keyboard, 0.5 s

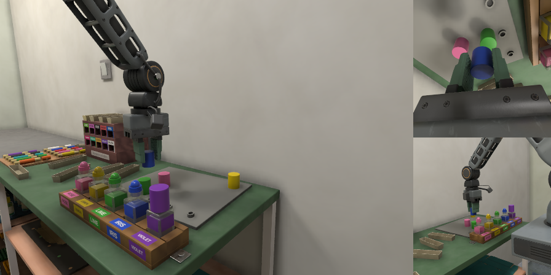R -146 144 564, 0 100 1, -79 0 -61, 30. Base. Camera 250, 0 18 98, 100 1 0

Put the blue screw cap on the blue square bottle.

> d12 r26 s116 q49 x5
